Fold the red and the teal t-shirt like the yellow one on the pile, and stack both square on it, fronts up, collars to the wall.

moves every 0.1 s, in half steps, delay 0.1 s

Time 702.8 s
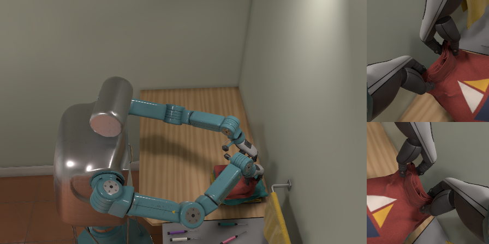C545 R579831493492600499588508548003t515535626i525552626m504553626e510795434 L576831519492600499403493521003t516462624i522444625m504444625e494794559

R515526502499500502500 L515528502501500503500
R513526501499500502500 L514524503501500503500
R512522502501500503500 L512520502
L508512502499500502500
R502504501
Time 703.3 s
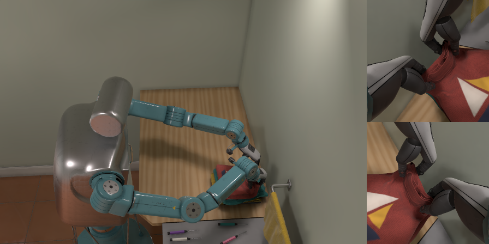C545 R582837494489599499587510548003t515535626i525552626m504553626e510795438 L579837519490599499403490521003t516462624i522444625m504444625e495792555

hold
hold
hold
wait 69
L497502501
R497502501 L496504500
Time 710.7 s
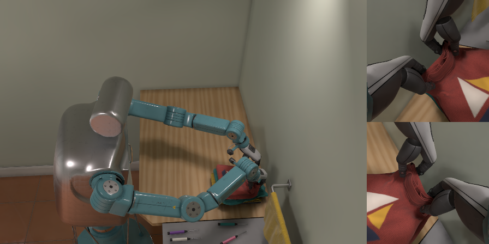C545 R582837494489599499587510548003t515535626i525552626m504553626e510795438 L579837519489599499403490521003t516462624i522444625m504444625e495792555

R496504500499500502500 L496506500
R496506500 L496504500
R496506500 L495506501
R495506501499500502500 L495506501499500502500
R496506500 L496506500
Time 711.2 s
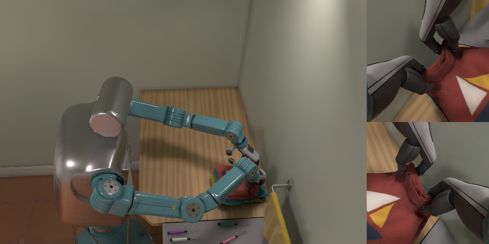C545 R581839494488599498587511547003t515535626i525552626m504553626e510796438 L578839519489599498403490521003t516462624i522444625m504444625e494794556

R497504501 L496504500
R498504499
hold
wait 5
R502500501501498498500 L500500500501502498500
R502500504500500496500t502523492i496488495m501492496 L503500499502502497500t501484494i499511496m500505498
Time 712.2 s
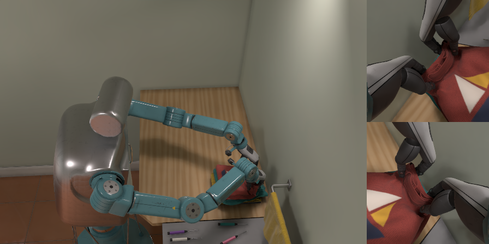C545 R581839494488599498587511547003t515535626i525552626m504553626e510796438 L577839519489599498403489521003t516462624i522444625m504444625e494795557

R502500504501500494500t501511496i497497498m501500498 L505502499501500494500t500494498i499504499m500501499
R503502502501500494500t500505498i498501499m500501498 L505502499501500494500t499502500i499499500m500498500
R506502501500500493500t500498499i498508500m500507499 L505500499501500494500t499507500i499494500m500493500
R505500503500500493500t500502499i498504499m500502499 L505500499501500494500t499503500i500497500m500497500
R504498505501500494500t500497499i497508499m500507499 L505500499500500493500t499508500i500492500m500493500
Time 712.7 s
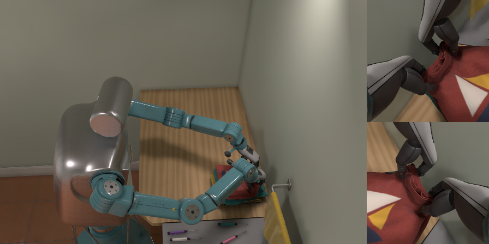C545 R582839495494600499588506548009t515534625i522558626m504558625e510798437 L579839519494600500403494522011t515466624i521440625m504440625e494796557

R505500503501500494500t500499499i498505499m500503500 L505500499500500493500t500503500i500498500m500498500
R505500503501500494500t500492499i498510499m500509500 L506500497500500493500t500506500i500494500m500494500
R505500503501500491500t500494499i500503500m500503500 L505500496501500494500t500501500i500499500m500499500
R505500503501500491500t500492500i501505501m500506500 L505500499502500492500t500505500i500495500m500495500
R505500503501500494500t500496501 L505500499501500491500t500502500i500498500m500498500
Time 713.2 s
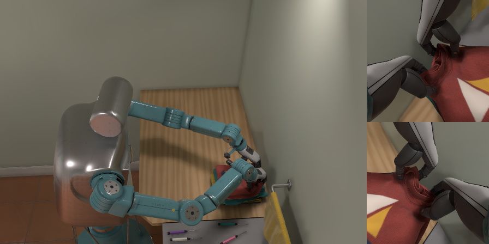C545 R584839496500600499588500548023t515528623i520567625m504566625e509799436 L580839518500600500402500522023t515472624i521434626m504434625e493798558

R505500503501500494500t500495501i501504500m500505500 L505500499500500493500t500506500i500495500m500495500
R505500503501500494500 L505500499501500494500t500502500i500499500m500498500
R505500503501500491500t500496500i500504500m500505500 L505500499501500494500t500505500i500495500m500495500
R505498503501500491500t500498500i500502500m500502500 L507500500501500494500t500502500i500498500m500498500
R506498501501500494500t500496500i500504500m500504500 L508500502501500491500t501505500i500495500m500495500
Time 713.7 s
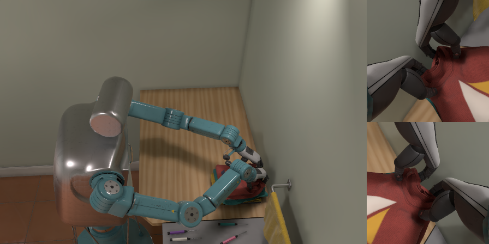C545 R585839497507600500588494548035t515522624i521572625m504572625e508800435 L582839518507600501403506522033t515477624i521429626m504429625e492799558

R508498502501500494500m500502500 L509498501501500491500t501502500i500499500m500499500
R510496503502500492500t500497500i500503500m500503500 L509496501501500494500t500504500i500497500m500497500
R510494503501500491500t500498500i500502500 L510492499501500494500t500502500
R509492501500500493500t500498500i500502500m500502500e503494495 L509490501501500491500t500503500i500497500m500497500
R506490501501500494500t500498500m500502500 L506490501501500491500e501498510
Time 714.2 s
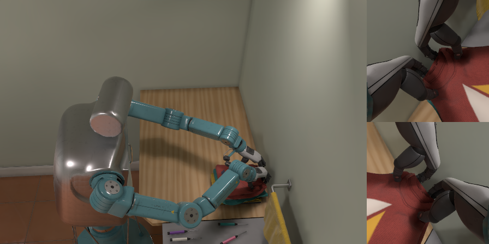C545 R588838497513599501587488547043t515518624i521576625m504576625e508800435 L585838518513599502403513522042t515482624i521425626m504425626e492800559

R504488500501500494500 L504490500501500494500t500502500i500498500m500498500
R503488499501500494500 L503486499500500496500
R501488498 L500486500500500496500
R500484500499500497500 L499486502
R500480500499500497500 L499484502
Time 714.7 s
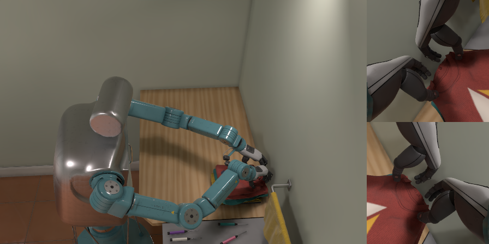C545 R589835497518598502586484547045t515517624i521577625m504577625e509800433 L586835518519598502404518522046t515483624i521423626m504423626e492799561

R498480499 L498480499501500498500
R497478498501500498500 L497476498
R496476500 L496476500499500497500
R496474500501500498500 L495474501499500497500
R496476500 L495476501
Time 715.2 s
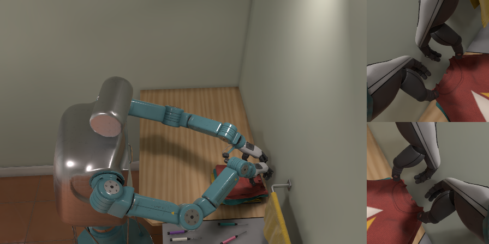C545 R588829497520598502586482547046t515517624i521577625m504578625e509799432 L585829518521598502404520522046t515484624i521423626m504423626e492798563

R497484498499500497500 L497484501
hold
R500500500500500500500
R500502500
hold
